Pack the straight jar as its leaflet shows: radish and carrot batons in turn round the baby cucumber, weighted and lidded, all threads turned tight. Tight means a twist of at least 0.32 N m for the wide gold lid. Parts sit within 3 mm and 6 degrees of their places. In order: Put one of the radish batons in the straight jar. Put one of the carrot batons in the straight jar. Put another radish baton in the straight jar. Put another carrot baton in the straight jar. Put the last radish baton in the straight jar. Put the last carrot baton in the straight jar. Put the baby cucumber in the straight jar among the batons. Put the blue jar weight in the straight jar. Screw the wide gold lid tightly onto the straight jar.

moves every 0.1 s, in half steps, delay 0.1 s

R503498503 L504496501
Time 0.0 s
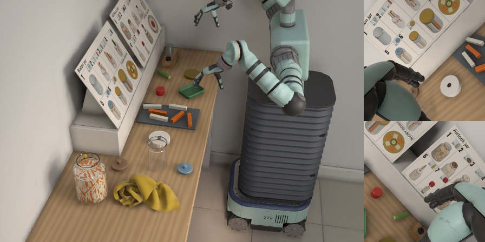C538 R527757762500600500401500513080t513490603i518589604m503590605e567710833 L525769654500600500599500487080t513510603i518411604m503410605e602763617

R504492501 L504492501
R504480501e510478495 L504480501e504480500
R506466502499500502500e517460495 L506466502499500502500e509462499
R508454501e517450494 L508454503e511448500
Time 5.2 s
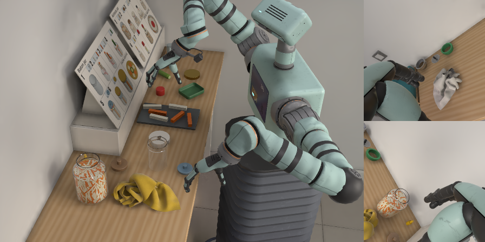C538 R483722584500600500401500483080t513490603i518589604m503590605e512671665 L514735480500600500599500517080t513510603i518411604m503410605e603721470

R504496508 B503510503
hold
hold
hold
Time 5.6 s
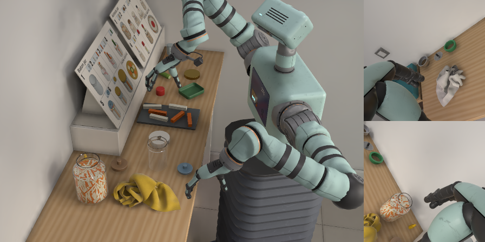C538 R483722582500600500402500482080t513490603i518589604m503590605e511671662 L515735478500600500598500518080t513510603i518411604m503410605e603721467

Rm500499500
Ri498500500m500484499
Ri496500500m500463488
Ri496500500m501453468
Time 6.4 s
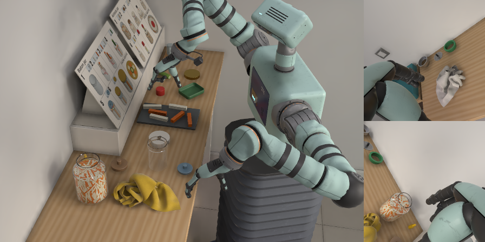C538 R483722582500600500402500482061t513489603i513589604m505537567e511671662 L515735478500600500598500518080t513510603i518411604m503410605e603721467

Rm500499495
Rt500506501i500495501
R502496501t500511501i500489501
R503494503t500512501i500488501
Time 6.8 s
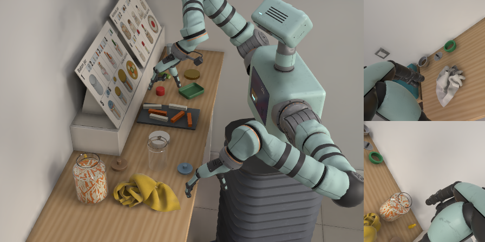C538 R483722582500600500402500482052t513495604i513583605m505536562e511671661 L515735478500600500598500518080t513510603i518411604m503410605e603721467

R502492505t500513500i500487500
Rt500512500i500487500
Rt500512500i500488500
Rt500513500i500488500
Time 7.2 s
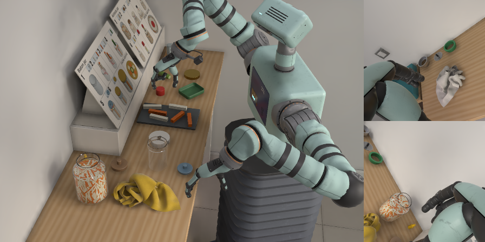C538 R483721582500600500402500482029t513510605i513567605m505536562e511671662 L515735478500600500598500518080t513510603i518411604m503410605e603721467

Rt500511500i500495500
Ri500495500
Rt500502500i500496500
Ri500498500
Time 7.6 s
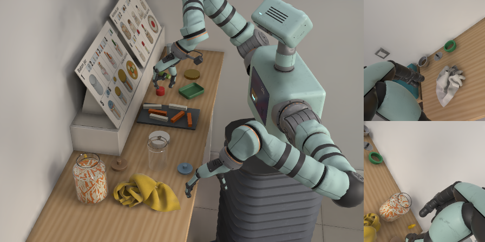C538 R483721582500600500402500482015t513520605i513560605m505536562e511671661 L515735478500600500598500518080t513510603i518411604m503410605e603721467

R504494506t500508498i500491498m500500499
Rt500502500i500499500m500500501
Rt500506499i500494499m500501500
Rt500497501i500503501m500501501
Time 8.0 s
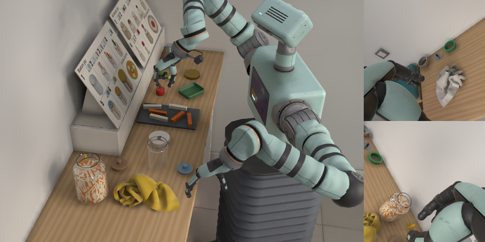C538 R484721582500600500402500482009t513524604i513555605m505537562e511671662 L515735478500600500598500518080t513510603i518411604m503410605e603721467

hold
hold
R500504506497504497500i499501500
R493516512490516488500e493508506
R486530520483530477500e488514515
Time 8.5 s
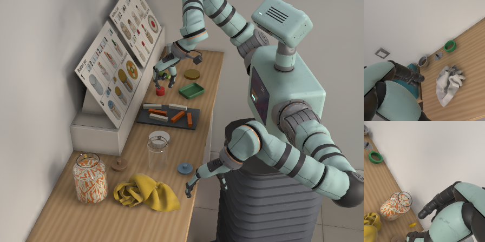C538 R483723583504600497401504488014t513521605i513558605m505537562e511672663 L515735478500600500598500518080t513510603i518411604m503410605e603721467

R479544528475546463500e481524523
R471560538466564453500e477532532
R466572545463580444500e475540540
R463582554462598437500e474548546
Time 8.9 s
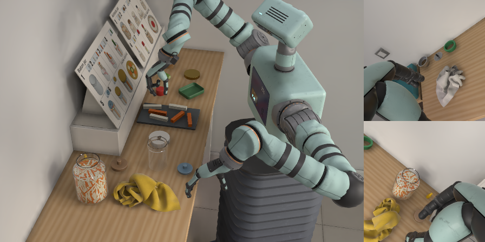C538 R477736589529589465413539528014t513521605i513558605m505537562e506679670 L515735478500600500598500518080t513510603i518411604m503410605e603721467

R459590564462616430500e478554554
R456596573465632423500e482560560
R454604585471646417500e487564563
R454612600477656413500e494564564
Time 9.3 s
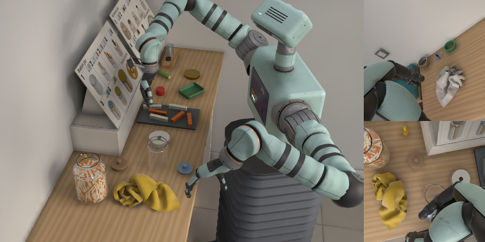C538 R466757603511558420503581559014t513521605i513558605m505537562e502692683 L515735478500600500598500518080t513510603i518411604m503410605e603721467

R459620617485662409500e503564567
R469624631492664405500e511566568
R481624642497664405500e518564566
R498622649499660406500e528552564
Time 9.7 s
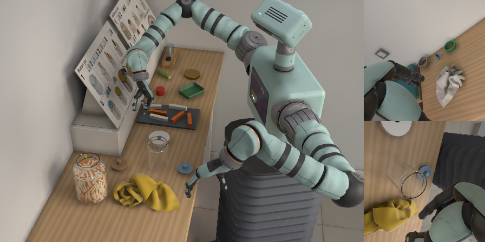C538 R457786632456566440589543483014t513521605i513558605m505537562e504706698 L515735478500600500598500518080t513510603i518411604m503410605e603722467

R514616652501654411500e530544556
R528606649503642418500e533540550
R538594640502630426500e533536544
R543578627502614437500e531528537
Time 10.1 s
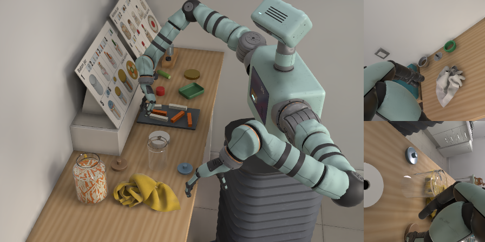C538 R462811666470595488532499405014t513521605i513558605m505537562e511716710 L515735478500600500598500518080t513510603i518411604m503410605e603722467

R543562608502596449500e528520529
R539544585501576462500
R533530561501554475500
R519516535501530485500
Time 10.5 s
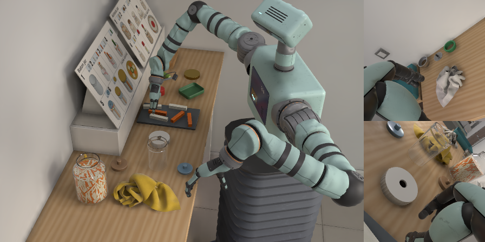C538 R471823686498600499471499404014t513521605i513558605m505537562e516719715 L515735478500600500598500518080t513510603i518411604m503410605e603721467

R508504514502512494500
hold
hold
hold
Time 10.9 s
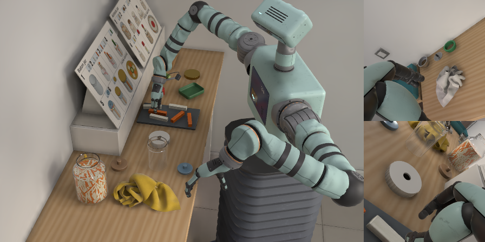C538 R472823688500600500466500406014t513521605i513558605m505537562e517719716 L514735478500600500598500518080t513510603i518411604m503410605e603721467

hold
hold
hold
R501496498
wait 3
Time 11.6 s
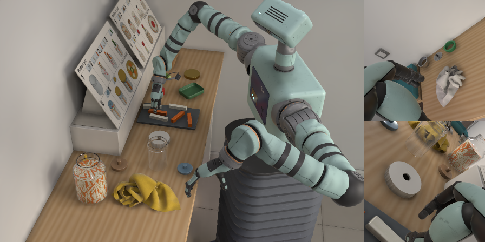C538 R472823688500600500466500406014t513521605i513558605m505537562e517719716 L514735478500600500598500518080t513510603i518411604m503410605e603721467

R513506499
R526514499e518512515
R539520499500502500500e526520522
R542526501e528522523
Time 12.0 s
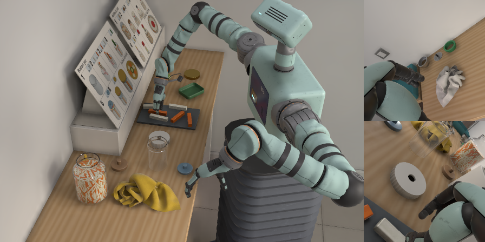C538 R477827687500600500466500406014t513521605i513558605m505537562e520722718 L514735478500600500598500518080t513510603i518411604m503410605e603721467

R536528501499502502500e518524515
R528528500
R515528499
R504524500
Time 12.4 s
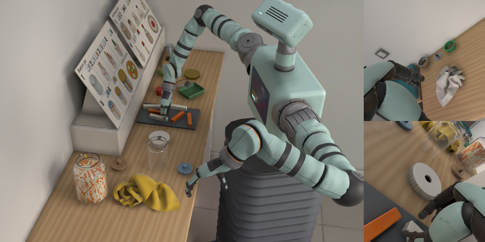C538 R482834687499600500465500406014t513521605i513558605m505537562e522727720 L515735478500600500598500518080t513510603i518411604m503410605e603721467

R503518499
R502512501
R502506501
hold
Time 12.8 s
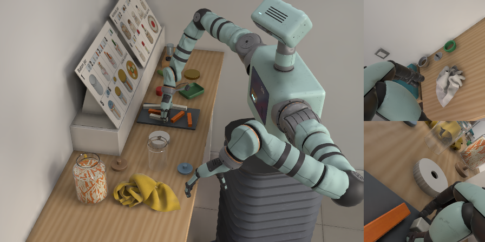C538 R482837687500600500465500406014t513521605i513558605m505537562e522730720 L514735478500600500598500518080t513510603i518411604m503410605e603721467

hold
hold
R499498502498500499500t500504500i500497500
R499498502499502497500t500507500i500495500
hold
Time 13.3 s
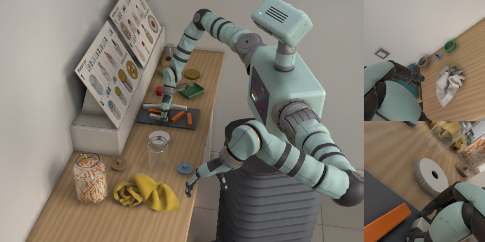C538 R482837687500600500465500406012t513522605i513556605m505537562e521730720 L515735478500600500598500518080t513510603i518411604m503410605e603721467

R500498500500500500500t500506500i501495500
Rt500506500i501495500
Rt500503499i500498499
Rm500500499
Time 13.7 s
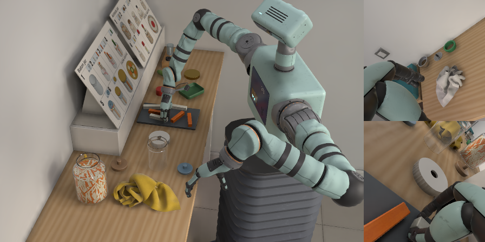C538 R482837687501600500464500407006t513526606i513553606m505537562e521730720 L515735478500600500598500518080t513510603i518411604m503410605e603721467

hold
Rt500502499m500500498
hold
hold
R499490502498500495500
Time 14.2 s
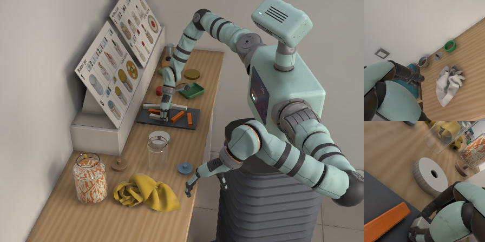C538 R482837687501600500464500407006t513526605i513553605m505537561e521730720 L515735478500600500598500518080t513510603i518411604m503410605e603721467

R495482502494500487500
R490472503492500480500
R490464505490500475500
R487460506488500470500e480496484
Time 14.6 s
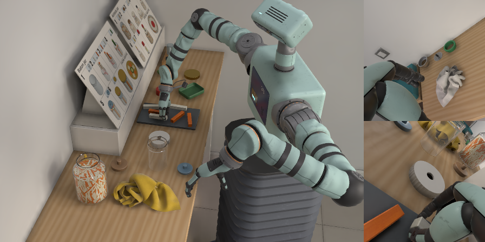C538 R481833688512599495464500407006t513526605i513553605m505537561e517727717 L515735478500600500598500518080t513510603i518411604m503410605e603721467

R487458506488500468500e480502484
R487458506488500468500e482508485
R485458507489500472500e483514487
R485462507491500478500e491510490
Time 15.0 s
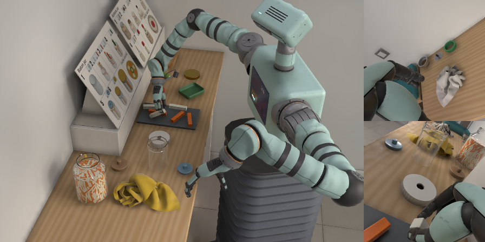C538 R478824689535593486464500407006t513526605i513553605m505537561e513728714 L515735478500600500598500518080t513510603i518411604m503410605e603721467

R485462505494500483500
R487460501497500486500
R489454490495502490500
R493450467496506492500e505476504
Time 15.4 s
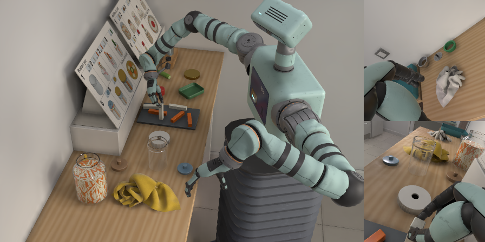C538 R475815689547587482464500407006t513526605i513553605m505537561e512727712 L514735478500600500598500518080t513510603i518411604m503410605e603721467

R493446444498508495500e509472510
R491446420497512497500e509464503
R492450401499516497500i500499500
R492452390500516500500
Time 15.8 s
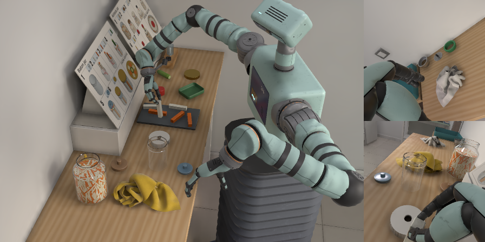C538 R473804674548585477457500410006t513527604i513553605m505537561e513719713 L515735478500600500598500518080t513510603i518411604m503410605e603721467

R491452386497518501500
R492452388498518499500
R492454390498518499500
R492456395499516502500
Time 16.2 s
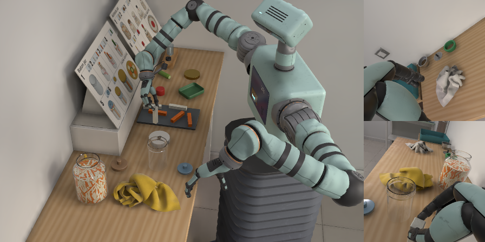C538 R470794649545584471446501416006t513526604i513553605m505537561e511712709 L515735478500600500598500518080t513510603i518411604m503410605e603721467

R494460406499514502500
R497468427497512501500
R497478450498508499500
R498488476500506500500
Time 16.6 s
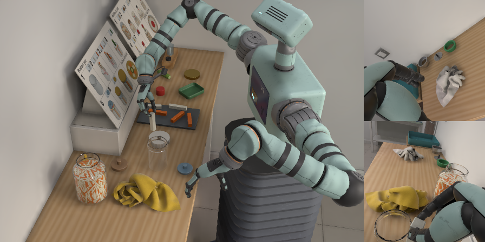C538 R469787630542584467438500422006t513526604i513553605m505537561e507708703 L515735478500600500598500518080t513510603i518411604m503410605e603721467

R502494494
hold
hold
hold
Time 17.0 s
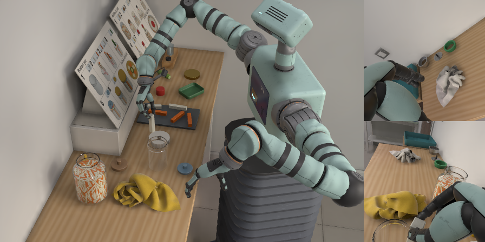C538 R469786628541585466436501423006t513526604i513553605m505537561e507707703 L515735478500600500598500518080t513510603i518411604m503410605e603721467

hold
R509498488497500501500
R520500473
R530502460497500503500
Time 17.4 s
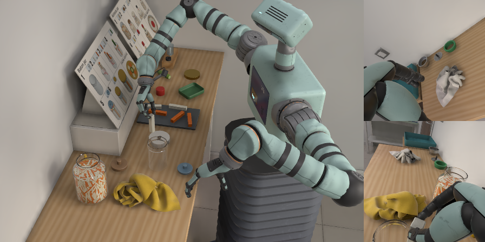C538 R470786626541584465436499423006t513526604i513553605m505537561e506707702 L515735478500600500598500518080t513510603i518411604m503410605e603721467

R535506451497500503500
R534512455497500503500
R528518464
R521524478497500501500
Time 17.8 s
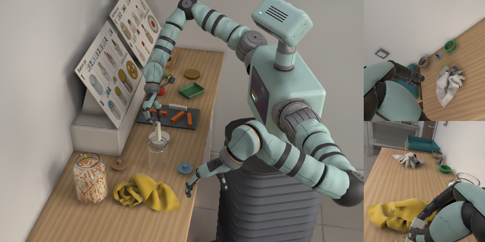C538 R477789616539585464436497423006t513526604i513553605m505537561e503709699 L515735478500600500598500518080t513510603i518411604m503410605e603721467

R515530488
R510530495
R507528498
R504530501
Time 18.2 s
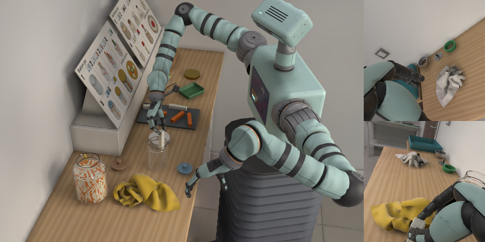C538 R479796613539584463436496423006t513526604i513553605m505537561e502715698 L515735478500600500598500518080t513510603i518411604m503410605e603721467

R504534501
R502538501
R501540503501500498500
R501542503503500499500
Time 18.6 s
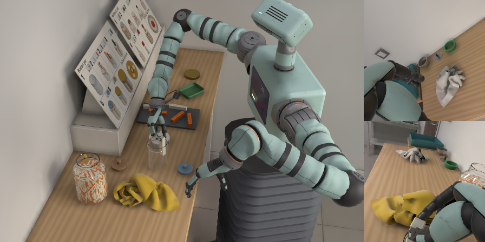C538 R479804613539584463436496423006t513526604i513553605m505537561e500723698 L515735478500600500598500518080t513510603i518411604m503410605e603721467

R501544503
R499540502
R502536501500500500500
R502528501
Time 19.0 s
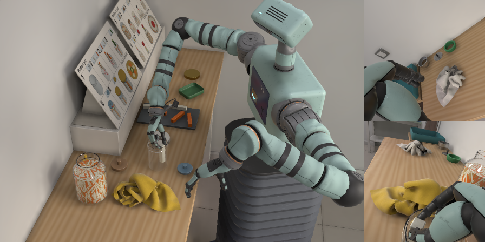C538 R479814613540584464437497423006t513526604i513553605m505537561e499731696 L515735478500600500598500518080t513510603i518411604m503410605e603721467

R501520503
R501510503
hold
hold
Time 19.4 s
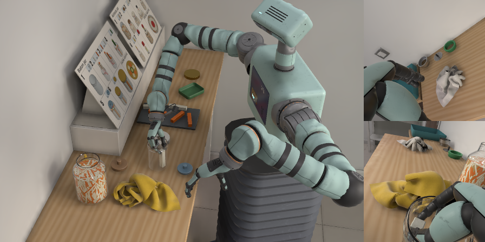C538 R479818613540584464437498423006t513526604i513553605m505537561e499734696 L515735478500600500598500518080t513510603i518411604m503410605e603721467

Rt500501500
Ri500499500
Rt500499500i500501500
Rt500499500i500502500
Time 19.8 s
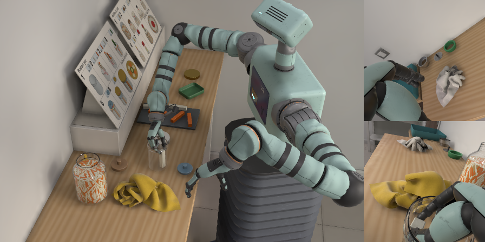C538 R479818613540584464436498423006t513526605i513553605m505537561e499734696 L515735478500600500598500518080t513510603i518411604m503410605e603721467

Rt500498500i500502500
Rt500499500
hold
hold
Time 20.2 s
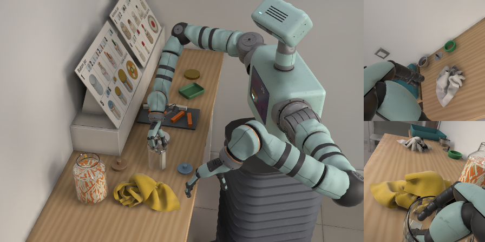C538 R479818613540584464436498423007t513525605i513554605m505537561e499734696 L515735478500600500598500518080t513510603i518411604m503410605e603721467

Rt500498500i499502500
hold
Ri499503500
Ri500503500
R501492503t501497500i500504500
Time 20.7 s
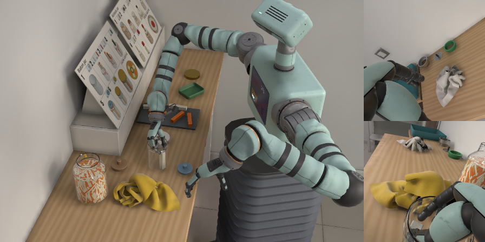C538 R479818613540584464436498423007t513526604i513554605m505537561e499734696 L515735478500600500598500518080t513510603i518411604m503410605e603721467

R501484503
R500470504t500497500
R497456508
R495446513502498501500m500499502
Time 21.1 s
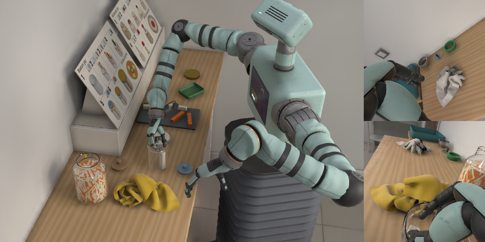C538 R479812614540584464436497423012t513523604i513558605m505537560e499728697 L515735478500600500598500518080t513510603i518411604m503410605e603721467

R494440523503496503500t500501500i500499500m500500501
R495448543506492507500i500499500m500500501
R493462566510488512500t499500500
R493480587512486515500t500498500i500501500m500500501
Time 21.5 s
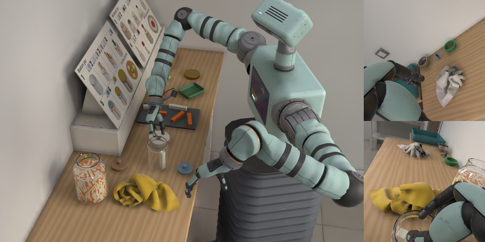C538 R477802623536588470441498420011t513523604i513557605m505537562e503716701 L515735478500600500598500518080t513510603i518411604m503410605e603721467

R493494604513484516500
R493502611513484516500t500498500
R494508613512484515500
R494514613512484515500
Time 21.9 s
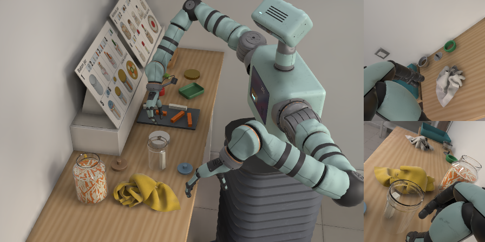C538 R475802647528594482451498413013t513521604i513558605m505537562e512713711 L515735478500600500598500518080t513510603i518411604m503410605e603721467

R494518613512486515500i500499500
R493522611509486516500
R494526609509486516500
R495532605509486516500
